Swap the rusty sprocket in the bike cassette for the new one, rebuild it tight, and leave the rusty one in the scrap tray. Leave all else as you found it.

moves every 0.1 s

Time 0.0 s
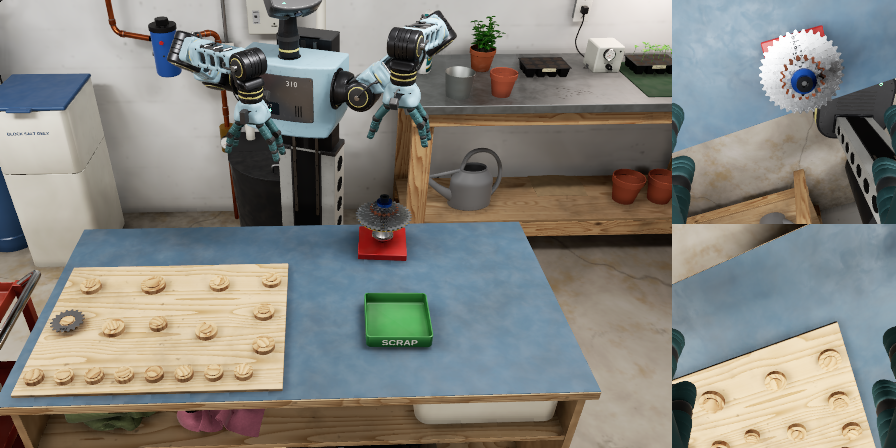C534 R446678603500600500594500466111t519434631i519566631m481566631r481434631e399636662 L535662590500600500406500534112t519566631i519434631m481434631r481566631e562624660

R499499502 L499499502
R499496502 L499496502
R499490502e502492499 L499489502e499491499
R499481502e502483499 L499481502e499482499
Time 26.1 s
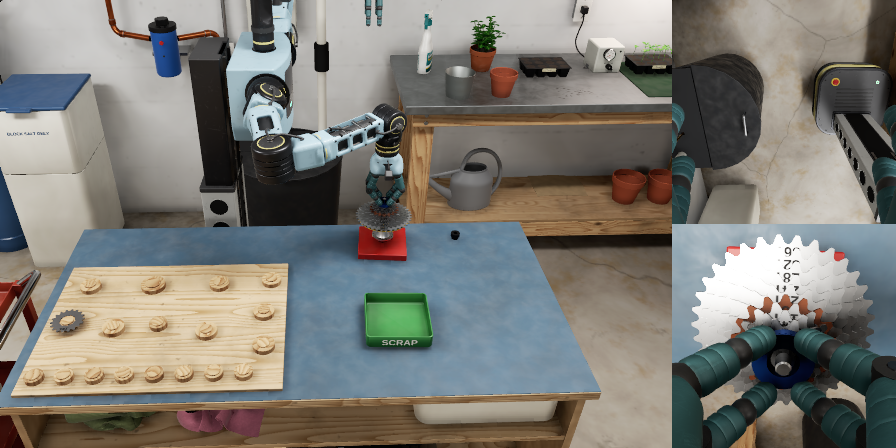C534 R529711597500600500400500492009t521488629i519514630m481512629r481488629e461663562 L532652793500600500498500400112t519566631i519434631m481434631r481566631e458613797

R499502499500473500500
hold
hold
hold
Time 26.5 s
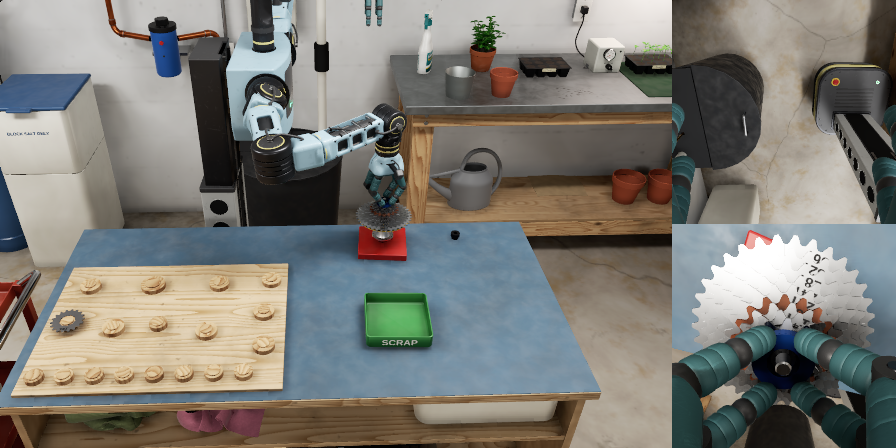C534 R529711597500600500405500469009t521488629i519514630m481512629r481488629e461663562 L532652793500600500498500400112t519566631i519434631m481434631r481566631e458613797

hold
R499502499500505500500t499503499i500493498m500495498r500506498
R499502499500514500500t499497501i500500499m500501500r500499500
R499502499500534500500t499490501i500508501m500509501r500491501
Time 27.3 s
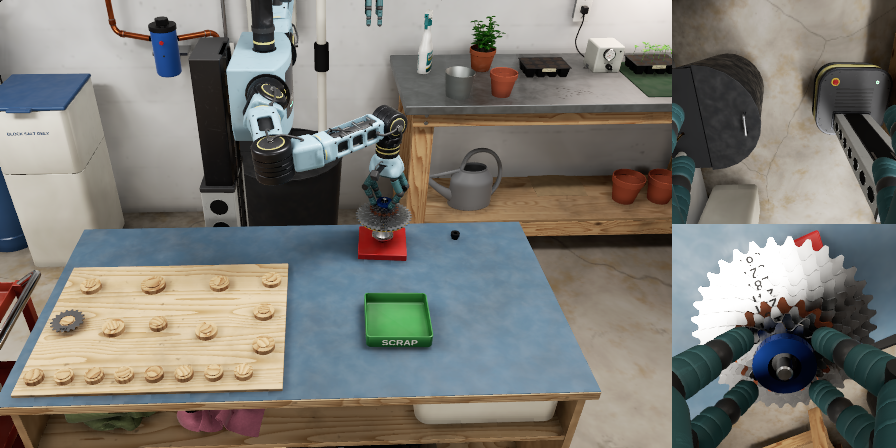C534 R529712596500600500416500554033t519475631i519524631m481524631r481475631e461664562 L532652793500600500498500400112t519566631i519434631m481434631r481566631e458613797

R498500501500575500500
R498500500500576500500i500499500m500499500r500502500
R499500500500576500500
R499499500500576500500r500501500
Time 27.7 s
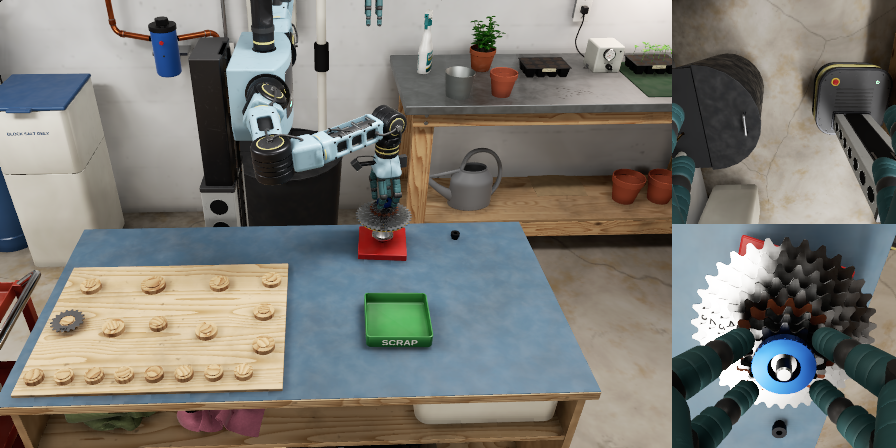C534 R529712597500600500489500599032t519475631i519524631m481524631r481476631e460664562 L532652793500600500498500400112t519566631i519434631m481434631r481566631e458613797

R499499500500576500500
R499500500500576500500
R499500500500576500500
R499500500500575500500
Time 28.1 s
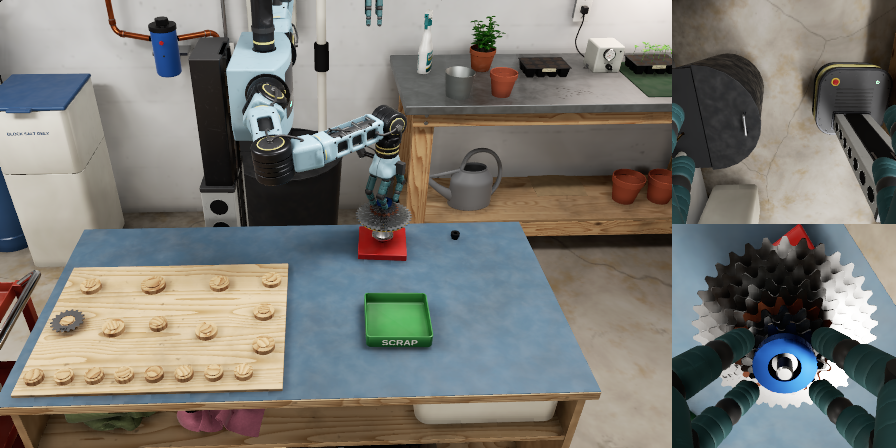C534 R529712597500600500571500570032t519475631i519524631m481524631r481476631e461664562 L532652793500600500498500400112t519566631i519434631m481434631r481566631e458613797

R499500500500575500500
R499500500500576500500
R499499500500576500500
R499499500500576500500
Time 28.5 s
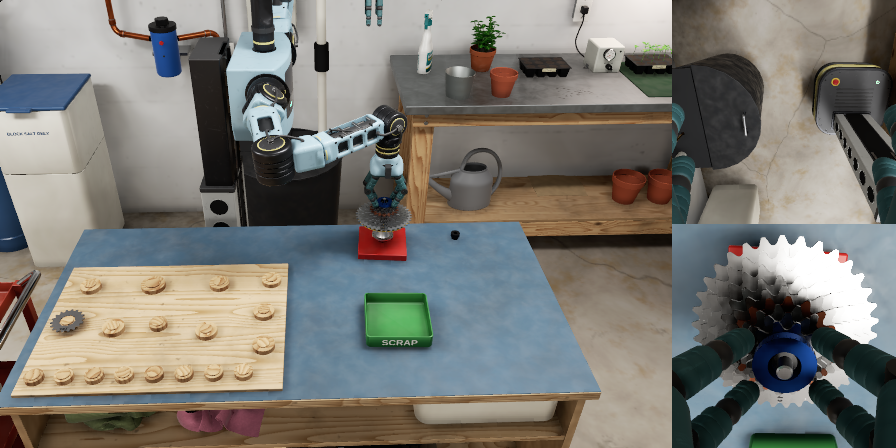C534 R529712597499600500599500489032t519475631i519524631m481524631r481476631e461664562 L532652793500600500498500400112t519566631i519434631m481434631r481566631e458613797

R499500500500575499500
R499500500500576499500
R499500500500576499500
R499499500500576500500e500497500 Le502500500
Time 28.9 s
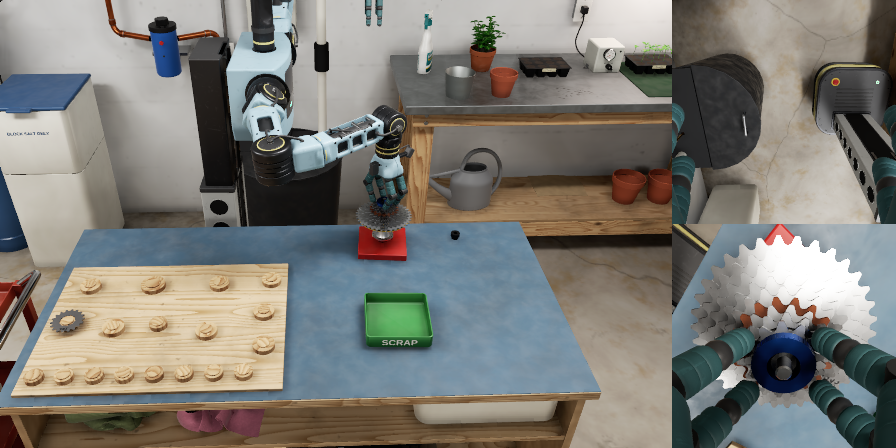C534 R529712597500600500553500415032t519475631i519524631m481524631r481476631e461664562 L532652793500600500498500400112t519566631i519434631m481434631r481566631e458613797

R499499500500575500500
R499499500500575500500
R499500500500572500500
R499500500500551500500
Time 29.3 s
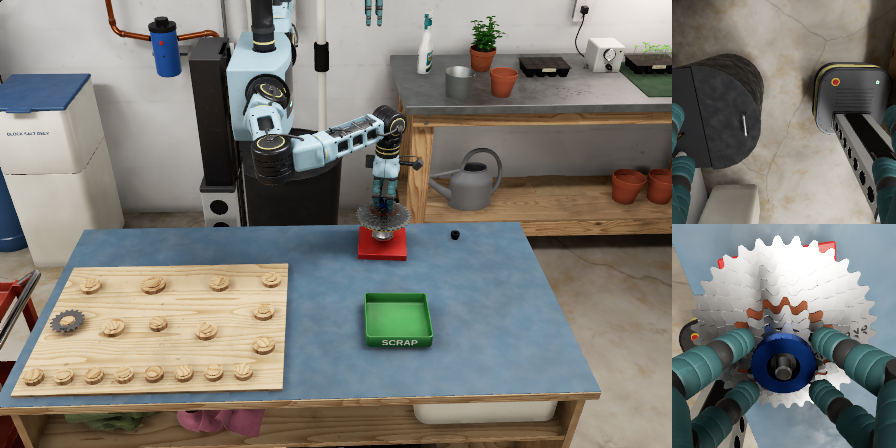C534 R529712597500600500470500405032t519475631i519524631m481524631r481476631e461663562 L532652793500600500498500400112t519566631i519434631m481434631r481566631e458613797

R499500500500527500500
hold
hold
hold
hold
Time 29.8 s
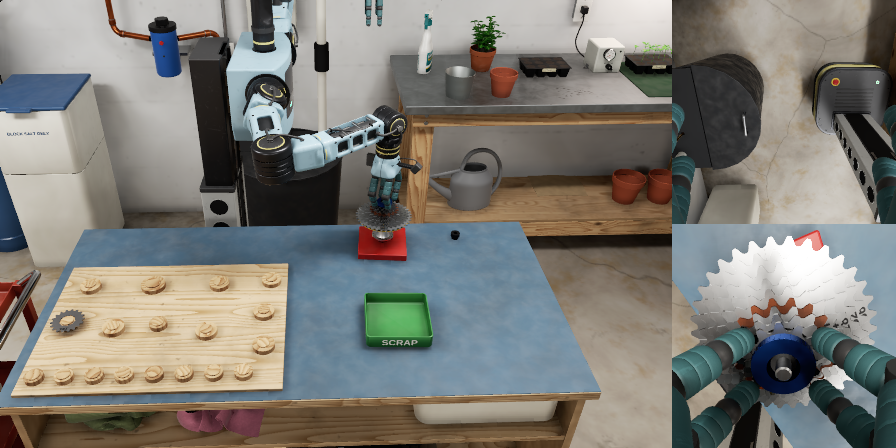C534 R529712597500600500457500410032t519475631i519524631m481524631r481476631e461663562 L532652793500600500498500400112t519566631i519434631m481434631r481566631e458613797

R498499501500498500500t500505500i500495500m500495500r500505500
R498499501500495500500
R499499500500493500500t500505500i500495500m500494500r500505500
R499500500500491500500t500505500m500495500r500505500
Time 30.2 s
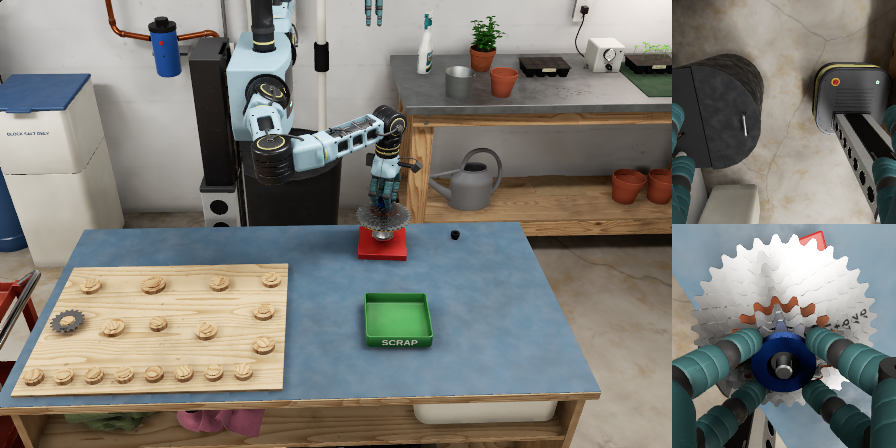C534 R529712597500600500462500408024t519480631i519520632m481519631r481480631e461663562 L532652793500600500498500400112t519566631i519434631m481434631r481566631e458613797

R499500500500482500500t500501500i500499500m500497500r500505500
R499500500500470499500t500503499i500495498m500496498r500504498
R499500500500454499500t500505498i500489497m500491497r500508497
R499499500500441500500t500508497i500484494m500487495r500512495
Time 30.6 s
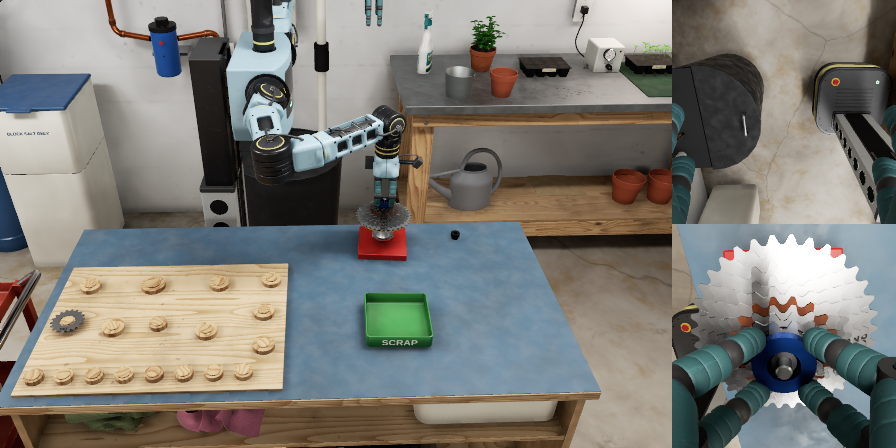C534 R529712597500600500500500400019t519482631i519518631m481516631r481483631e460663562 L532652793500600500498500400112t519566631i519434631m481434631r481566631e458613797

R499499500500432500500i500486495
R499499501500429500500
R499499501500428500500
R499499501500427500500
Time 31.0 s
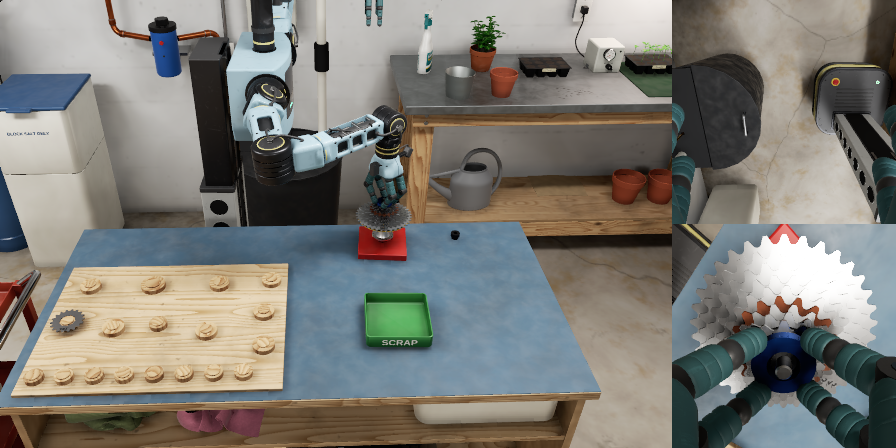C534 R529712596500600500574500433018t519483630i519517631m481516631r481484630e461664562 L532652793500600500498500400112t519566631i519434631m481434631r481566631e458613797

R499499501500427500500
R499499501500427500500
R499499501500427500500
R498499501500427500500
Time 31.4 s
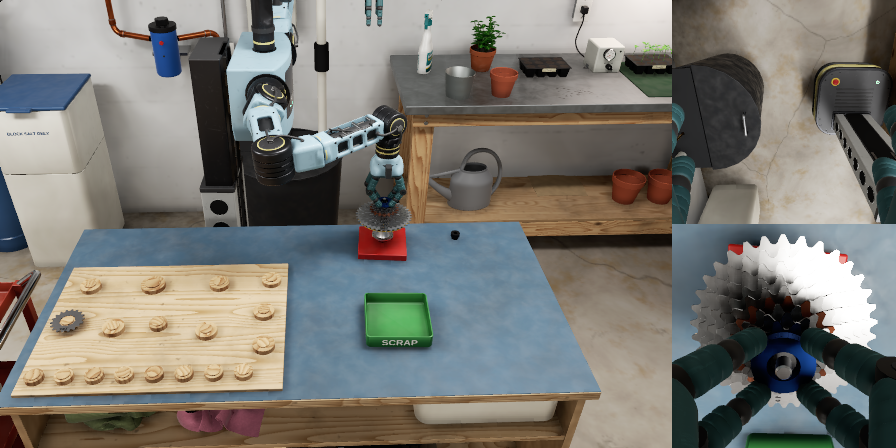C534 R529712596500600500599500512018t519483630i519517631m481516631r481484630e461664562 L532652793500600500498500400112t519566631i519434631m481434631r481566631e458613797

R498499501500427500500
R498499501500428500500
R498499501500428500500
R498499501500427500500
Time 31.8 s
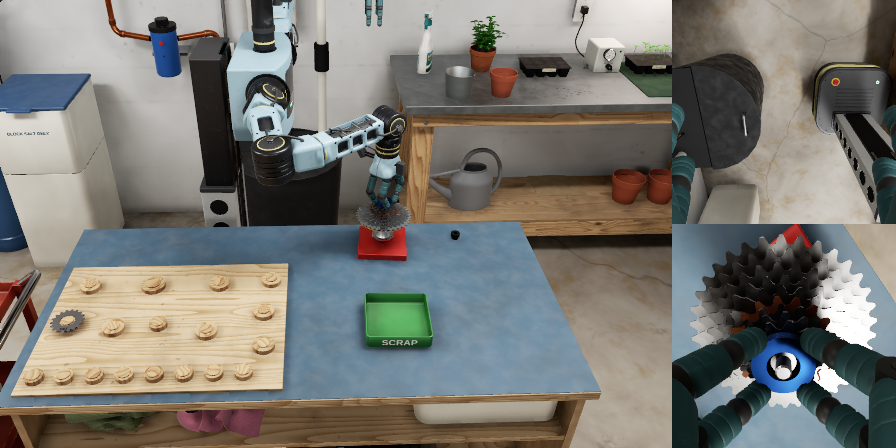C534 R529712597500600500556500583018t519483630i519517631m481516631r481484630e460664562 L532652793500600500498500400112t519566631i519434631m481434631r481566631e458613797

R498499501500427500500
R498499500500427500500
R498499500500427500500
R498499500499427500500
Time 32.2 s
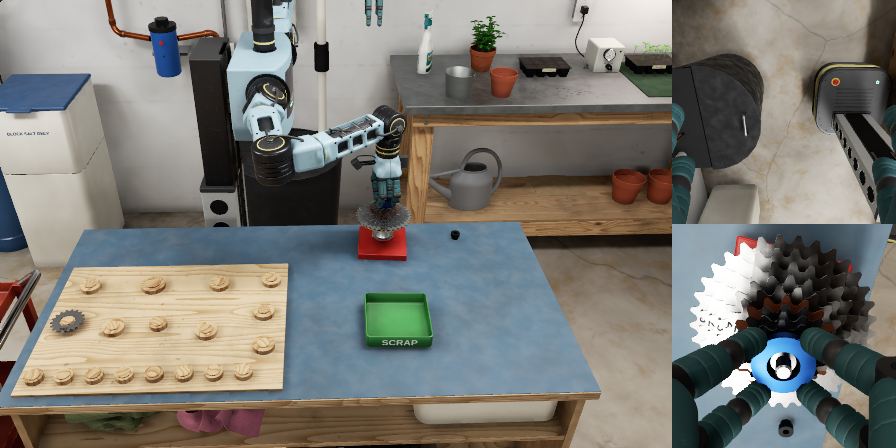C534 R529712597500600501473500596018t519483630i519517631m481516631r481484630e460664562 L532652793500600500498500400112t519566631i519434631m481434631r481566631e458614797

R498499500499428500500
R498499500500428500500
R498499500500427500500
R498499500500427500500e501497500
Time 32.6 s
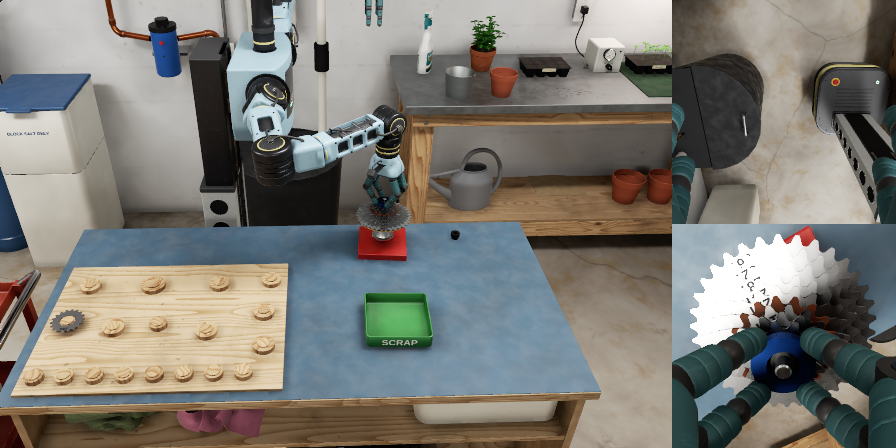C534 R529712597500600500410500543018t519483630i519517631m481516630r481484630e461664562 L532652793500600500498500400112t519566631i519434631m481434631r481566631e458614797

R499499500500427500500
R499499499500431500500
R499499499500451500500
hold
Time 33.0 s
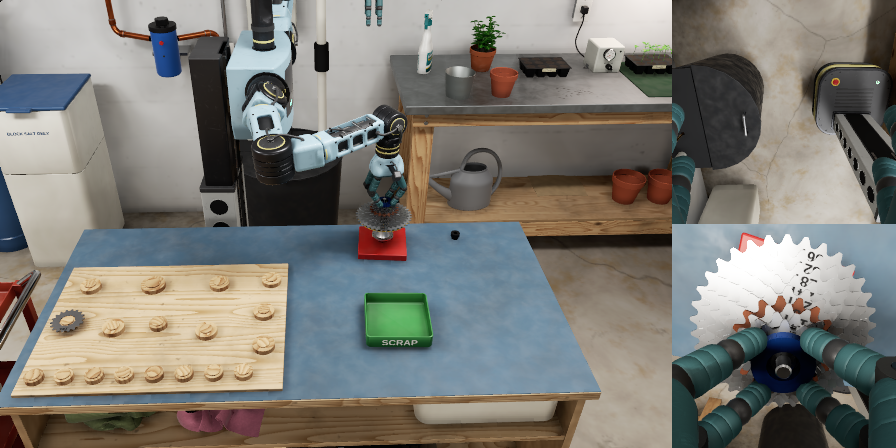C534 R529712597499600500404499473018t519483630i519517631m481516630r481484630e461663562 L532652793500600500498500400112t519566631i519434631m481434631r481566631e457613797

R499499500500491499500
hold
hold
hold
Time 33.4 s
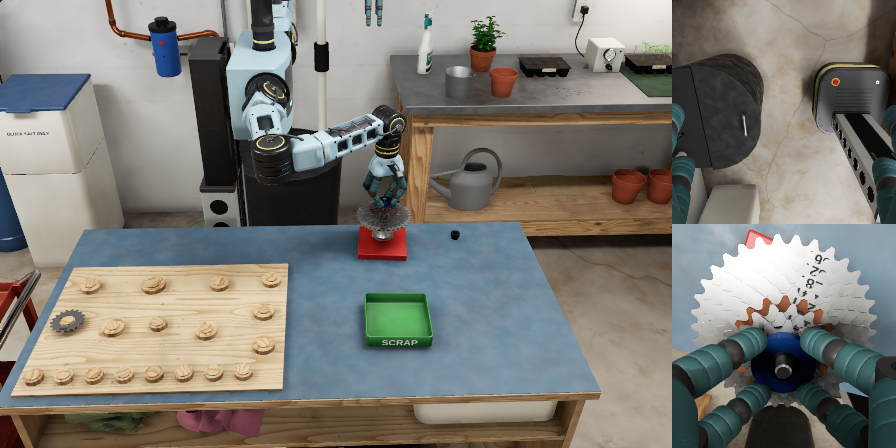C534 R529712597500600500405500469018t519483630i519517631m481516630r481484630e460663562 L532652793500600500498500400112t519566631i519434631m481434631r481566631e458613797

R499499500500506500500t500503499i500494498m500495498r500505498
R499499500500515500500t500499500i500499500m500499500r500499500
R499499500500535500500t500498500i500502500m500502500r500498500
R499499500500554500500t500496500i500504500m500504500r500496500
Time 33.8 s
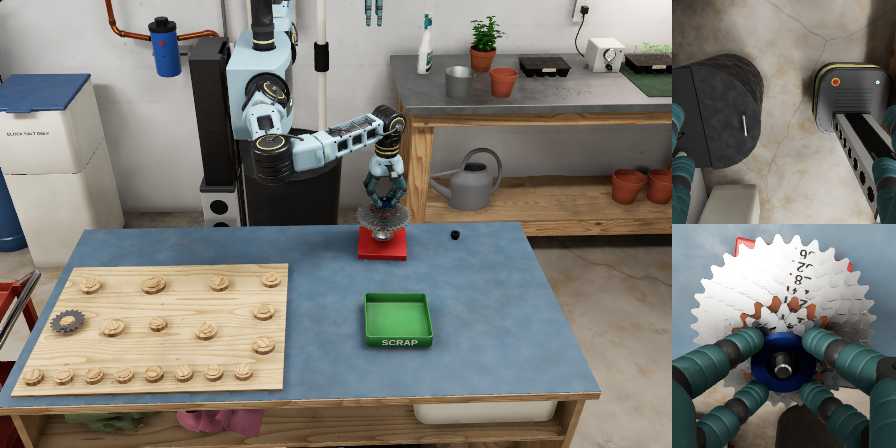C534 R529712597500600500400500494022t519480631i519519631m481518631r481482630e460663562 L532652793500600500498500400112t519566631i519434631m481434631r481566631e458613797

R499500500500568500500t500496500i500505500m500504500r500496500
R499500500500573500500
R499500500500575500500t500499500m500503500r500498500
R499500500500576500500r500498500
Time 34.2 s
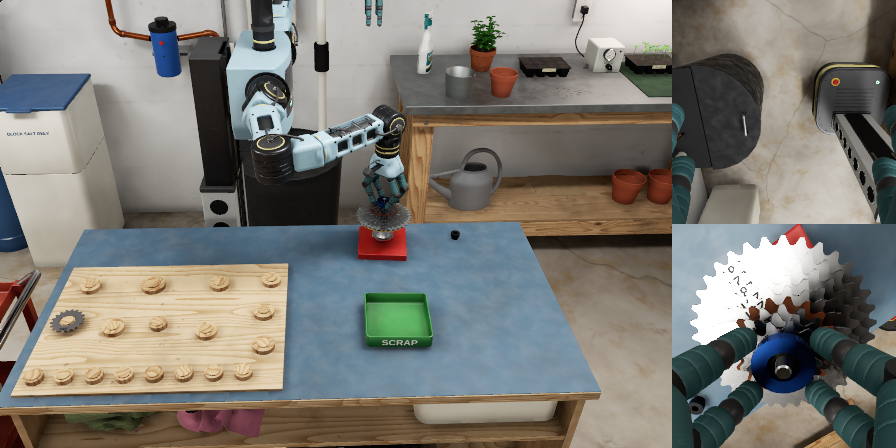C534 R529712597500600500430500571030t519477631i519523631m481522631r481478631e461663562 L532652793500600500498500400112t519566631i519434631m481434631r481566631e458613797

R499500500500576500500t499499500i500501500m500502500
R499499500500576500500m500502500r500498500
R499499500500576500500
R499500500500576500500
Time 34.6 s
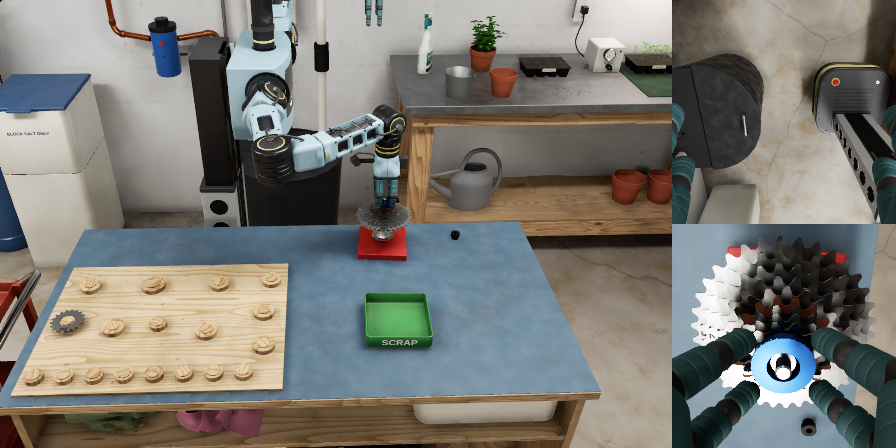C534 R529712597500600500512500599031t518476631i519524631m481524631r481476631e461664562 L532652793500600500498500400112t519566631i519434631m481434631r481566631e458613797

R499500500500576500500
R499500500500576500500
R499499500500576500500
R499500500500575499500
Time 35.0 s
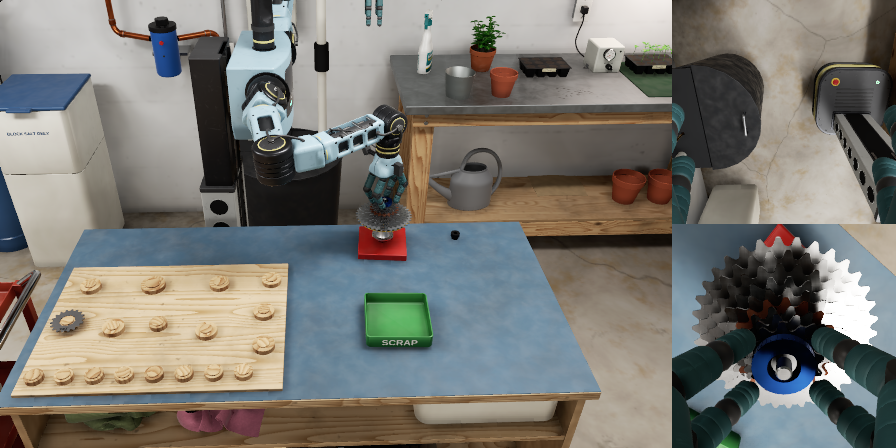C534 R529712597499600500585501552031t518476631i519524631m481524631r481476631e461664562 L532652793500600500498500400112t519566631i519434631m481434631r481566631e458613797

R499500500500575499500
R499500500500576499500
R499499500500576500500
R499499500500576500500
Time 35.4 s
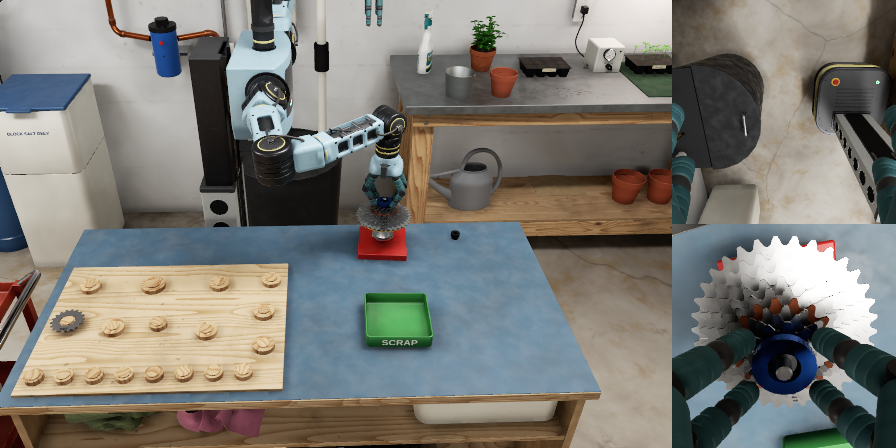C534 R529712597500600500594500466031t518476631i519524631m481524631r481476631e461664562 L532652793500600500498500400112t519566631i519434631m481434631r481566631e458613797

R499499500500576500500
R499500500500576499500
R498500500500575499500
R498500500500575499500
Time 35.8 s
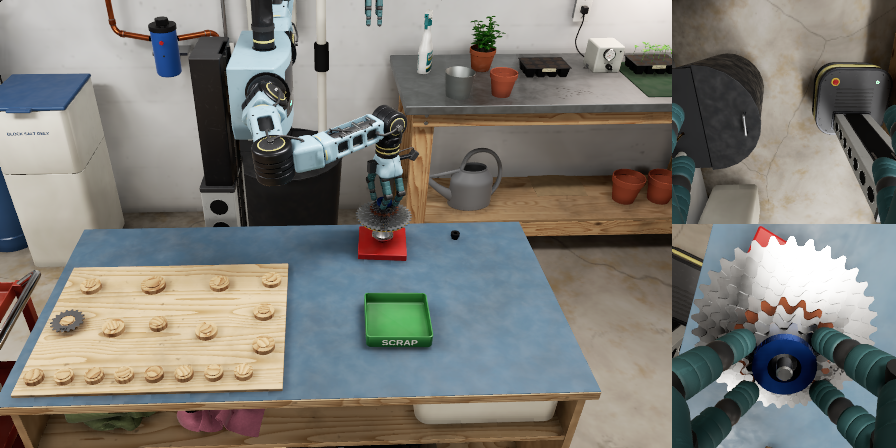C534 R529712597500600500532500405031t518476631i519524631m481524631r481476631e461664562 L532652793500600500498500400112t519566631i519434631m481434631r481566631e458613797

R499499500500576500500
R499499500500572500500
R499500500500551500500
R499500500500527500500
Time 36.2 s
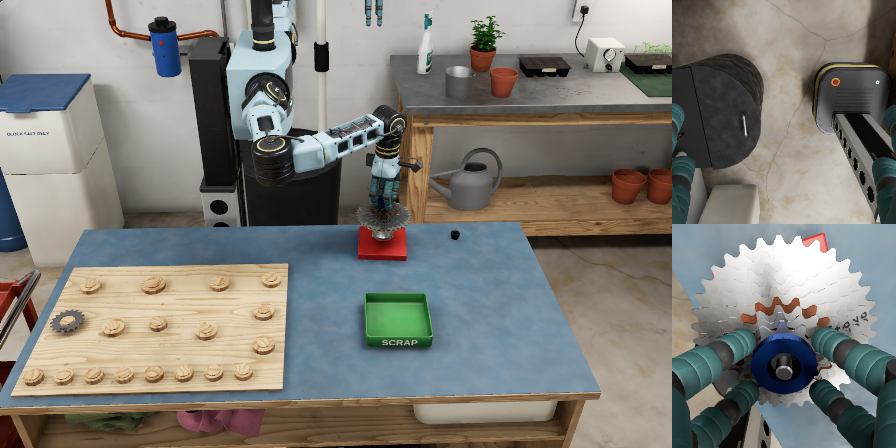C534 R529712597500600500460500408031t518476631i519524631m481524631r481476631e461664562 L532652793500600500498500400112t519566631i519434631m481434631r481566631e458613797

hold
hold
hold
hold
R499500500500497500500t500504500i500495500m500495500r500504500
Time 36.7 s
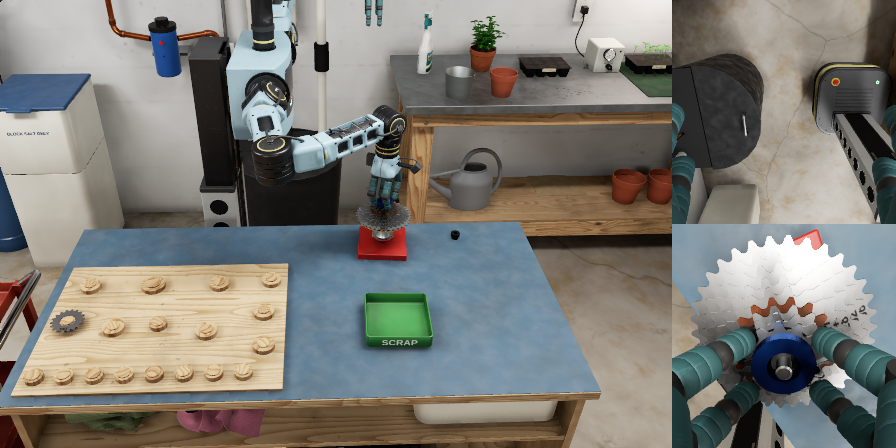C534 R529712597500600500456500410031t518476631i519524631m481524631r481476631e461664562 L532652793500600500498500400112t519566631i519434631m481434631r481566631e458613797

R499500500500495500500
R499499500500493500500t500504500i500495500m500495500r500504500
R499499500500491500500t500504500i500495500m500495500r500504500
R499499500500482500500t500504500i500495500m500495500r500504500
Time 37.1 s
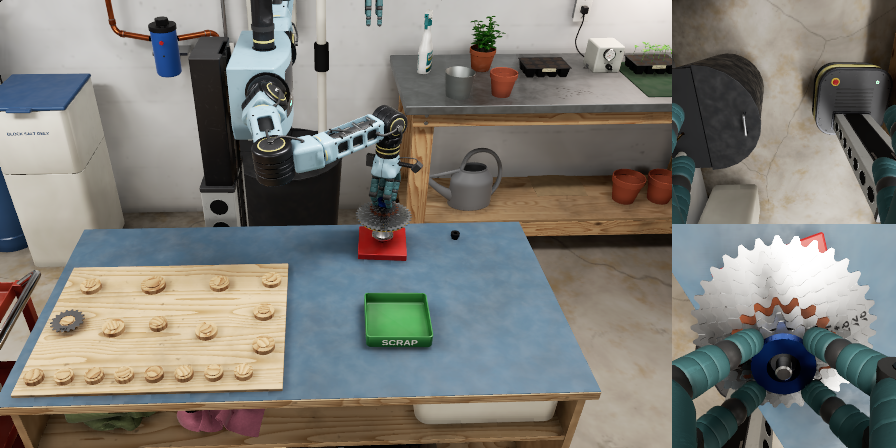C534 R529712597500600500464500407021t518481631i519519631m481518631r481481631e461664562 L532652793500600500498500400112t519566631i519434631m481434631r481566631e458613797

R499500500500470499500t500499500i500499500m500499500r500504500
R499500500500454499500t500501500i500496499m500497499
R499500500500440500500t500505498i500491496m500492497r500507497
R499499500500432500500t500508497i500487495m500488495r500511496
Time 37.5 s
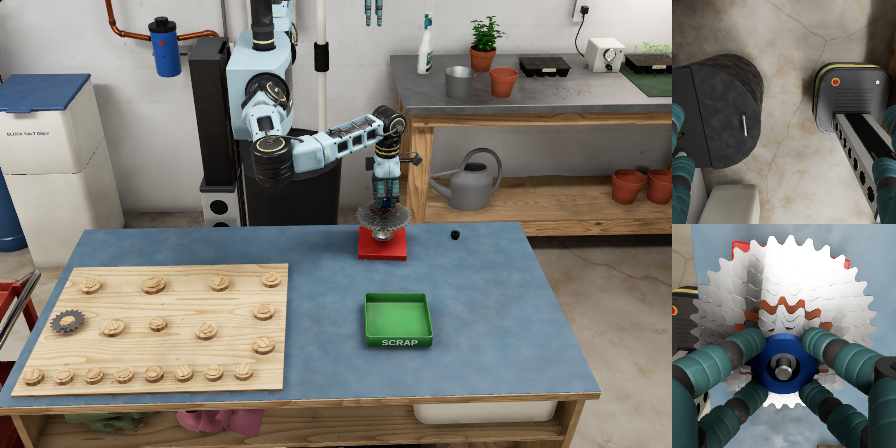C534 R529712597500600500519500402019t519482631i519517631m481517631r481482631e461664562 L532652793500600500498500400112t519566631i519434631m481434631r481566631e458613797

R499499500500429500500t500508497i500486494m500488495r500512495
R499499501500428500500i500487495r500511496
R499499501500427500500m500489496
R499499501500427500500
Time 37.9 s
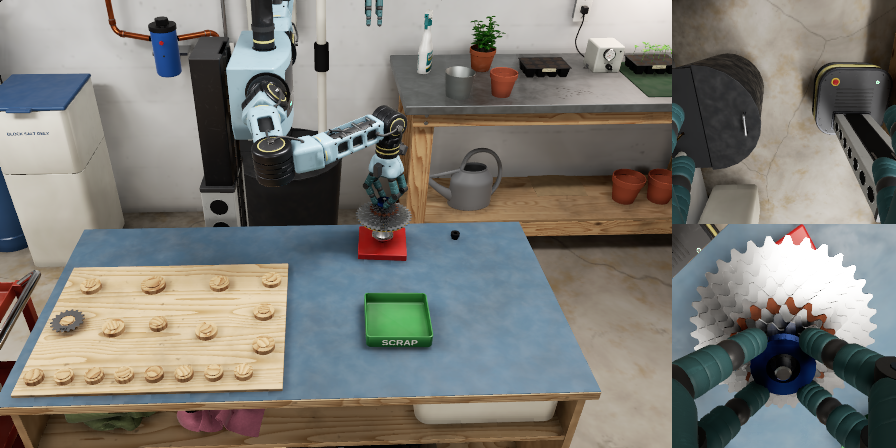C534 R529712596500600500586500450017t519483630i519517631m481516630r481483630e461664562 L532652793500600500498500400112t519566631i519434631m481434631r481566631e458613797

R499499501500427500500
R499499501500427500500
R498499500500427500500
R498499500500427500500
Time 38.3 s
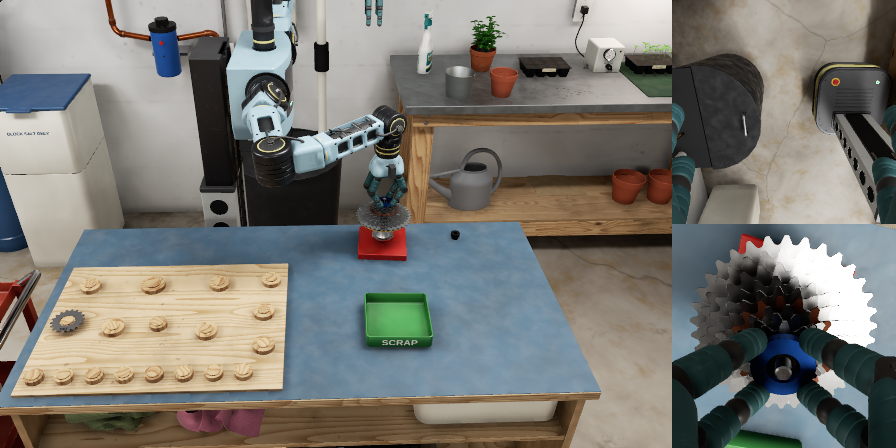C534 R529712597500600500594500533017t519483630i519517631m481516630r481483630e461665562 L532652793500600500498500400112t519566631i519434631m481434631r481566631e457613797

R498499500500427500500
R498499500500427500500
R498499500500427500500
R499499500500427500500
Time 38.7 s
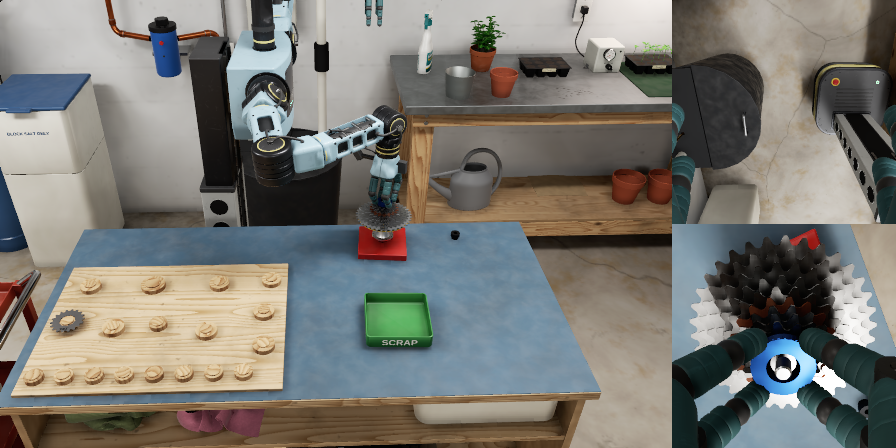C534 R529712597500600500537500593017t519483630i519517631m481516630r481483630e460664562 L532652793500600500498500400112t519566631i519434631m481434631r481566631e457613797

R499499500500427500500
R499499500500427500500
R499499500500427500500
R499499500500427500500
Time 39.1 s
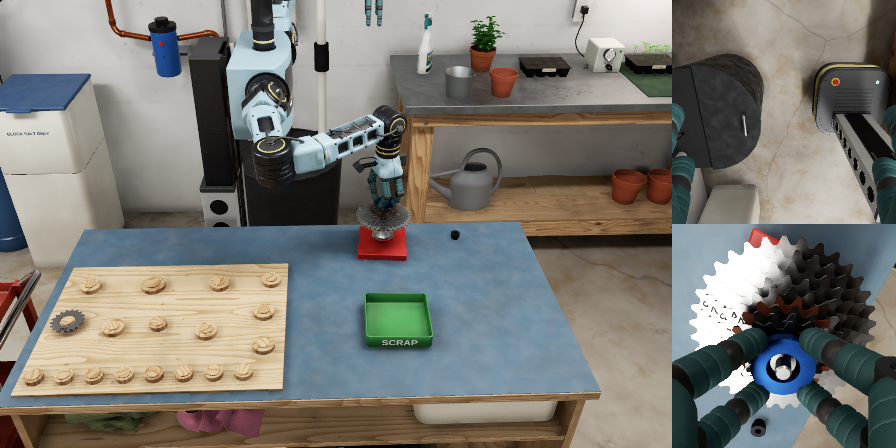C534 R529712597500600500453500588017t519483630i519517631m481516630r481483630e461665563 L532652793500600500498500400112t519566631i519434631m481434631r481566631e457613797

R499499500500427499500
R499499500500427499500
R499499500500427499500
R499499500500427500500
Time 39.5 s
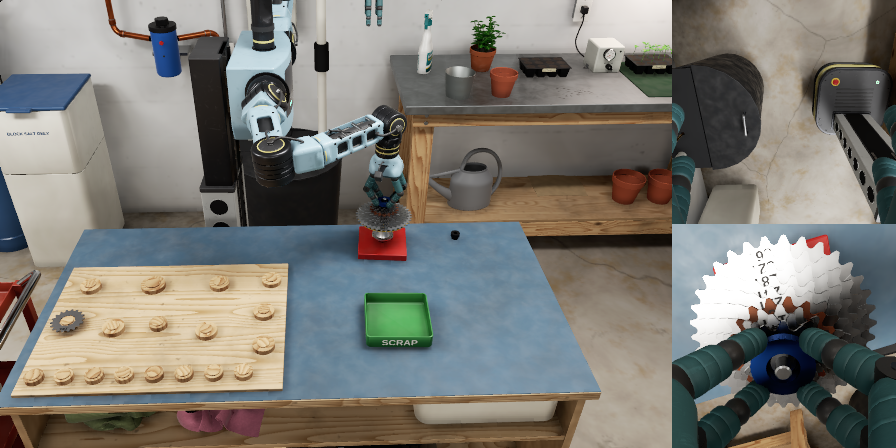C534 R529712597500600500402500522017t519483630i519517631m481516630r481483630e461665562 L532652793500600500498500400112t519566631i519434631m481434631r481566631e458613797

R499499500500431500500
R499499500500451500500
hold
hold
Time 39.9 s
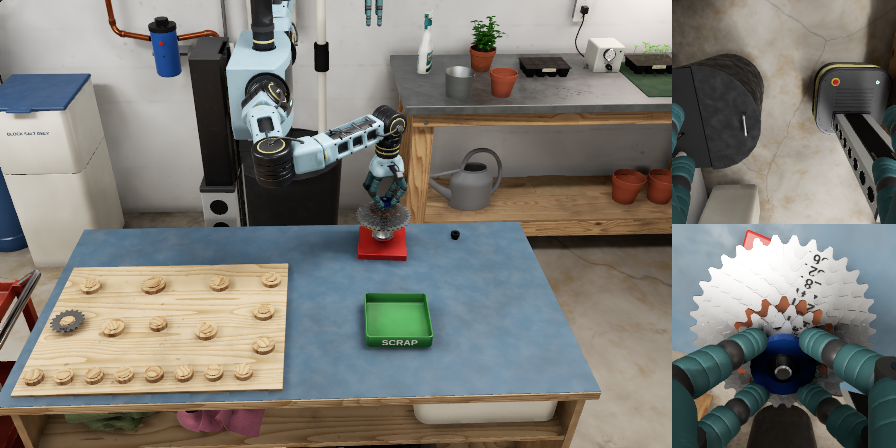C534 R529712597500600500405500470017t519483630i519517631m481516630r481483630e461665563 L532652793500600500498500400112t519566631i519434631m481434631r481566631e458613797

hold
hold
hold
R499499500500505500500t500503499i500494498m500495498r500506498
R499499500500514500500t500501500i500501500m500499500r500499500
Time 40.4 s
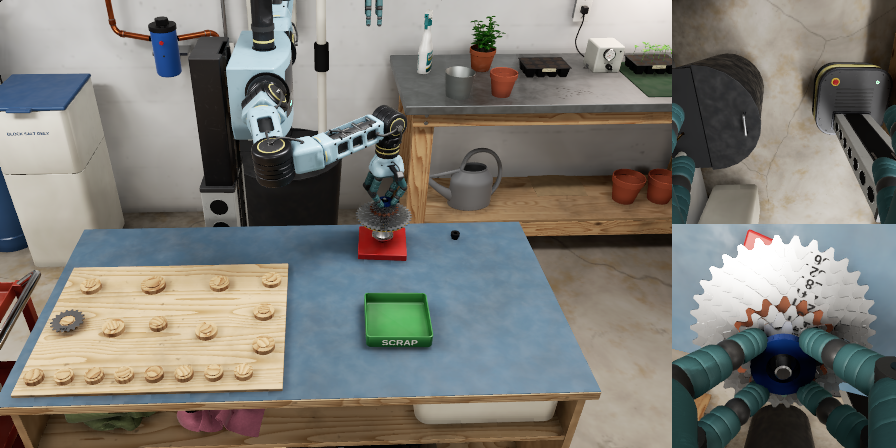C534 R529712597500600500405500470018t519483630i519517631m481516630r481483630e461665563 L532652793500600500498500400112t519566631i519434631m481434631r481566631e458613797

R499499500500535500500t500498500i500502500m500502500r500498500
R499499500500555500500t500496500i500504500m500504500r500496500
R499499500500568500500t500496500r500496500
R499500500499573500500e501498499
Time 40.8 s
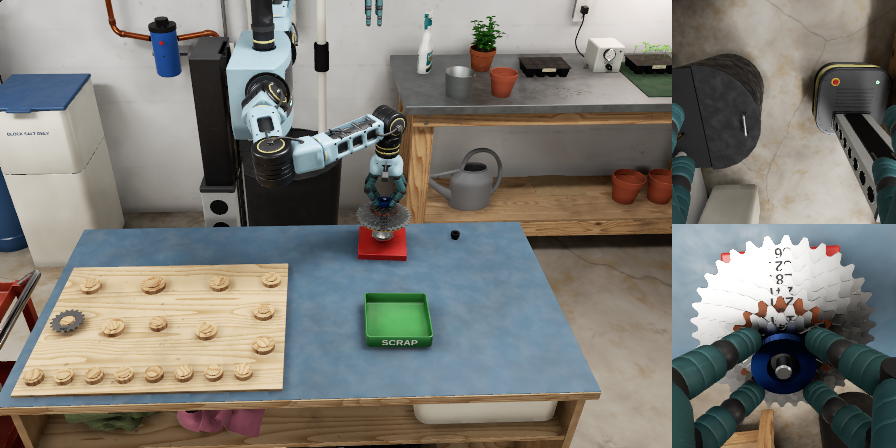C534 R529712597500600500403500523025t519479630i519521631m481520631r481479630e461665562 L532652793500600500498500400112t519566631i519434631m481434631r481566631e458613797

R499500500499575500500i500502500m500502500
R499500500500576500500i500502500m500502500r500499500
R499500500500576500500t500499500i500502500m500502500r500499500
R499499500500576500500i500502500m500502500
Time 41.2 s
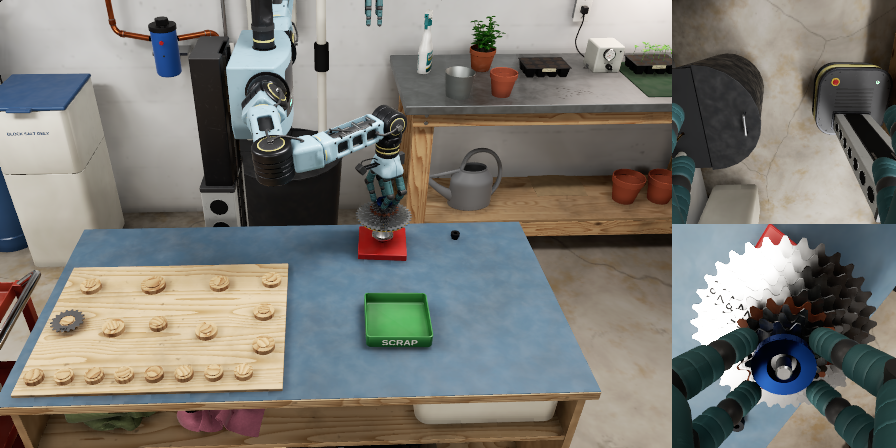C534 R529712597500600500457500590029t519477630i519523631m481522631r481477631e461664562 L532652793500600500498500400112t519566631i519434631m481434631r481566631e457613797

R499499500500576500500r500499500
R499500500500576500500
R499500500500575500500
R499500500500575500500t500499500
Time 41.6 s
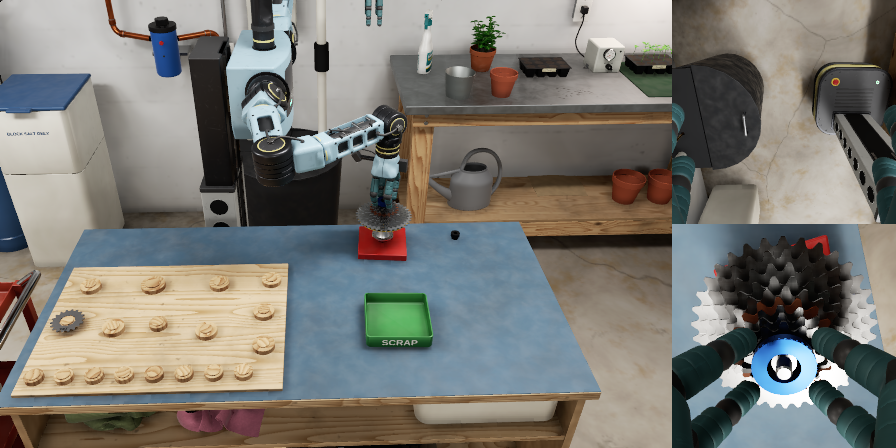C534 R529712597500600500544500590031t519477630i519524631m481524631r481477631e461665563 L532652793500600500498500400112t519566631i519434631m481434631r481566631e457613797

R499499500500576500500
R499500500500576500500
R499500500500576499500
R499500500500576499500
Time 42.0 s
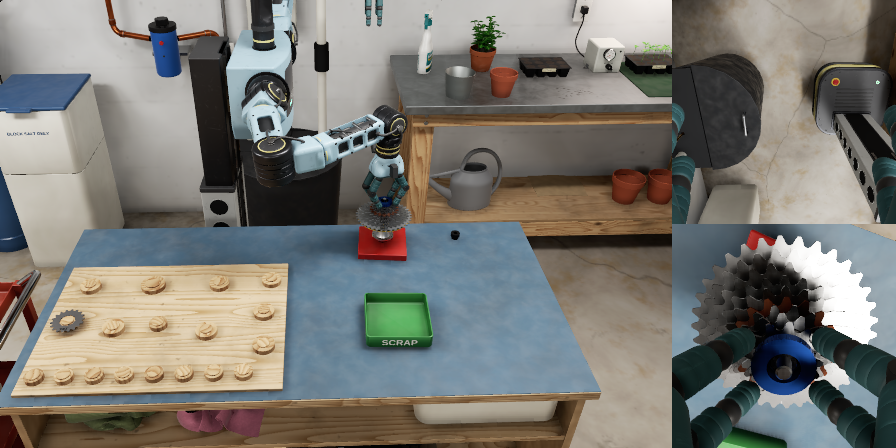C534 R529712597500600500598500522032t519476630i519524631m481524631r481476631e461665563 L532652793500600500498500400112t519566631i519434631m481434631r481566631e457613797

R499499500500576500500
R499499500500575500500
R499499500500575500500
R498500500500576500500
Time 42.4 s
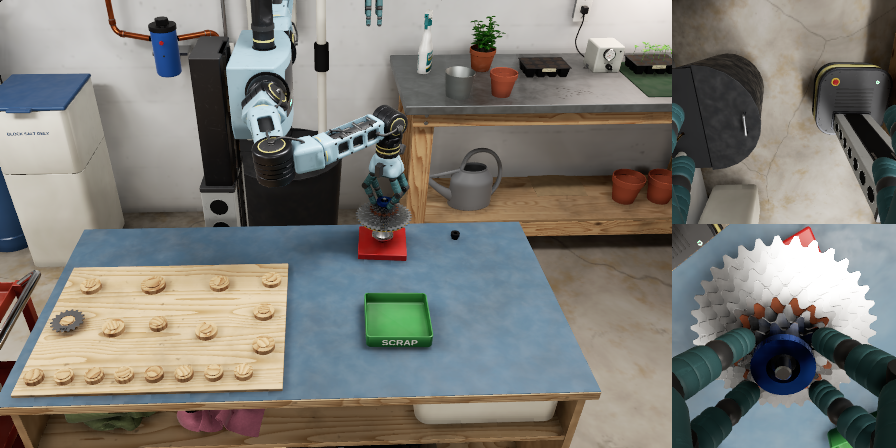C534 R529712597500600500578500438032t519476630i519524631m481524631r481476631e461665563 L532652793500600500498500400112t519566631i519434631m481434631r481566631e457613797

R498500500500576500500
R498500500500576500500
R499499500500576499500
R499499500500571499500
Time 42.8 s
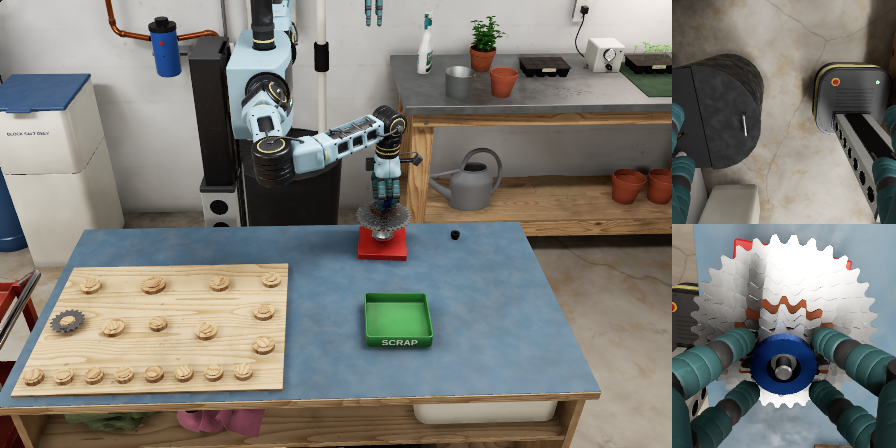C534 R529712597500600500500500400032t519476630i519524631m481524631r481476631e461665562 L532652793500600500498500400112t519566631i519434631m481434631r481566631e457613797

R499499500500551500500
R499500500
hold
hold
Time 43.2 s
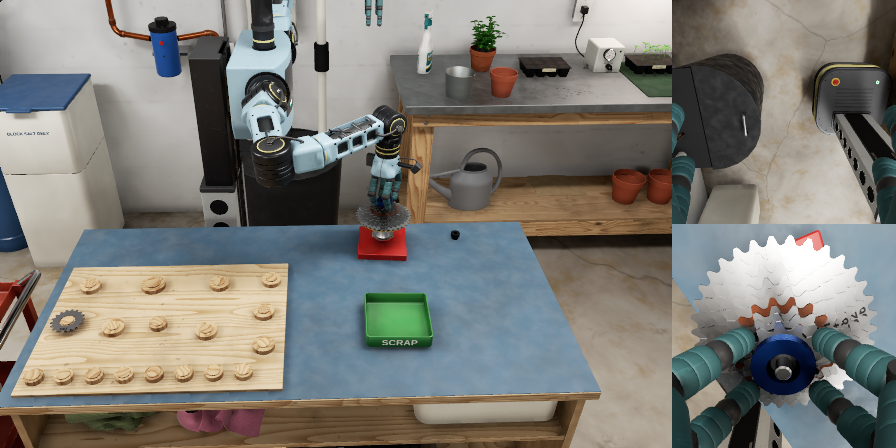C534 R529712597500600501457500410032t519476630i519524631m481524631r481476631e461665562 L532652793500600500498500400112t519566631i519434631m481434631r481566631e457613797

hold
hold
R499499501499498500500t500504500i500495500m500496500r500504500
R499499501499495500500
R499499501500493500500m500496500
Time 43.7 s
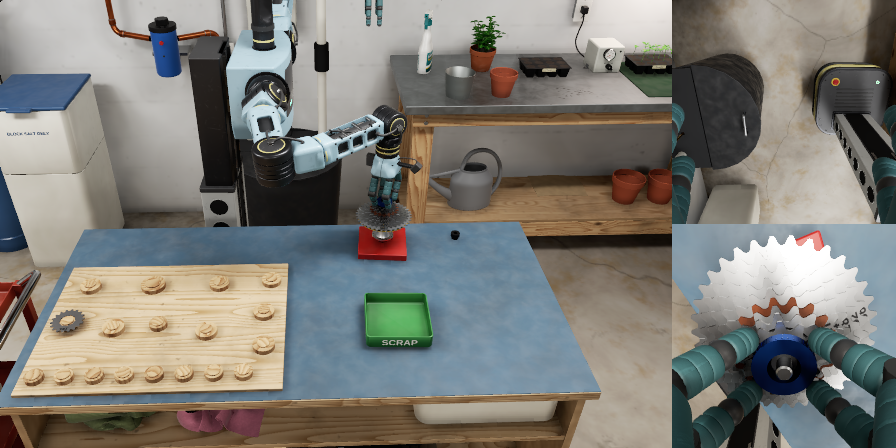C534 R529712597500600500459500409026t519479630i519521631m481521631r481479631e461665563 L532652793500600500498500400112t519566631i519434631m481434631r481566631e457613797

R499500500500491500500t500504500i500495500m500496500r500504500
R499500500500482500500i500495500m500496500
R499500500500470500500t500504500i500501500m500501500r500504500
R499499500500454500500t500499500i500498499m500499500r500501500
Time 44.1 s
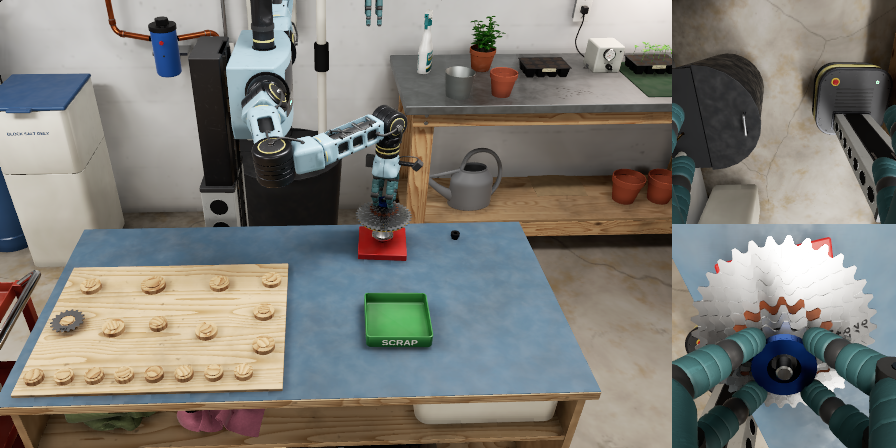C534 R529712597500600500477500403020t519482631i519519631m481519631r481481631e461665563 L532652793500600500498500400112t519566631i519434631m481434631r481566631e457613797

R499499500500441500500t499502499i500492497m500494498r500505498
R499500500500432500500t499505498i500486495m500488496r500510496
R499500500501429500500t500507498i500485495m500487496r500512496
R499499500501428500500i500487496r500512496
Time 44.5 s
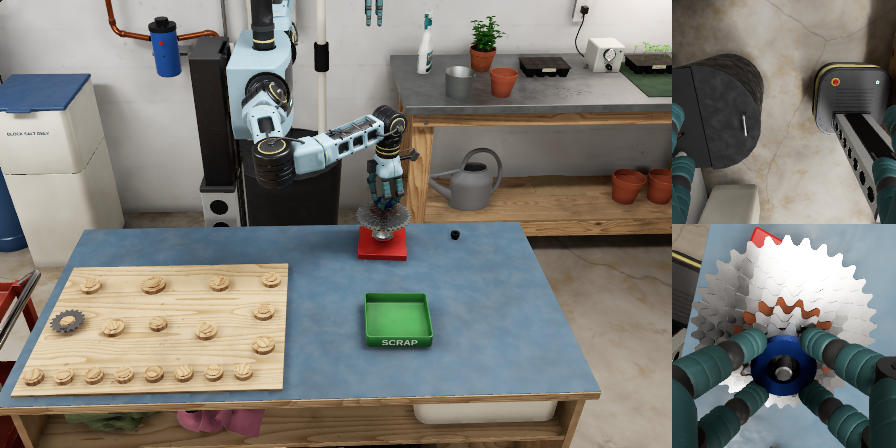C534 R529712597500600500549500413017t519483630i519517630m481517630r481483630e461665563 L532652793500600500498500400112t519566631i519434631m481434631r481566631e457613797

R499499500500427500500i500488496m500489496
R499499501500427500500
R499499501500427500500
R498499500500428500500
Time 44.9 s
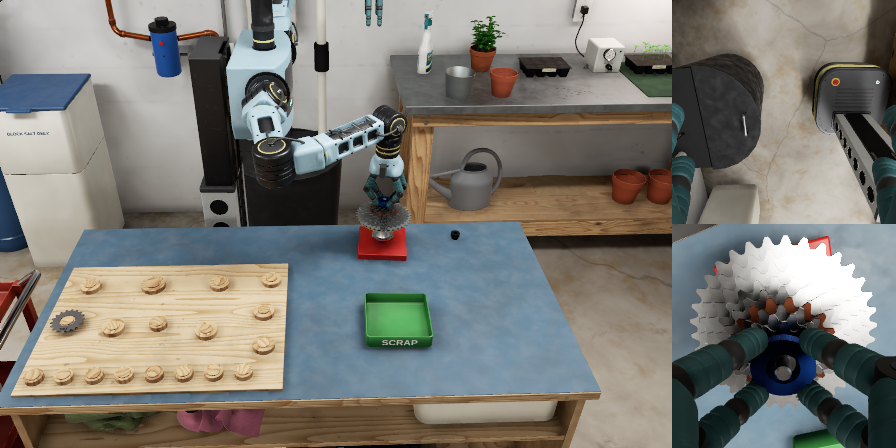C534 R529712597500600500598500480017t519483630i519517631m481516630r481482630e461665563 L532652793500600500498500400112t519566631i519434631m481434631r481566631e457613797

R498499500500427500500
R498499500500427500500
R499499500500427500500
R499499500500428500500
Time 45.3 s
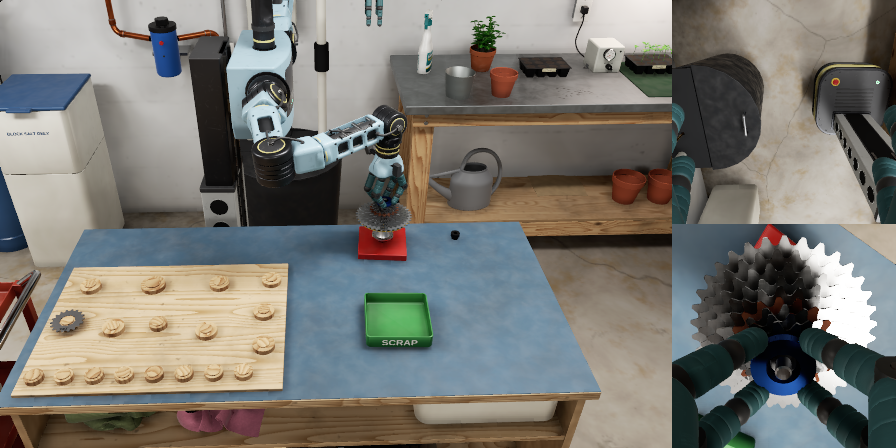C534 R529712597500600500579500561017t519483630i519517631m481516630r481483630e461665563 L532652793500600500498500400112t519566631i519434631m481434631r481566631e457613797

R499499500500428500500
R499499500500427500500
R499499500500427500500
R499499500500427500500
